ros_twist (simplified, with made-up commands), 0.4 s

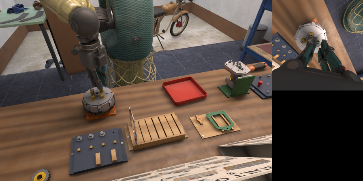R 709 -307 121, -1 1 -100, -59 81 1, 15. Base. Camera 1266 -307 529, -73 20 -65, 29 96 -4

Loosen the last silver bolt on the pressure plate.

twist: {linear: {x: -0.001, y: 0.001, z: 0.001}, angular: {x: 0.00, y: 0.01, z: -2.12}}
gripper: {position: 0.015}
cmd_vel: {linear: {x: 0.000, y: 0.000}, angular: {z: 0.000}}
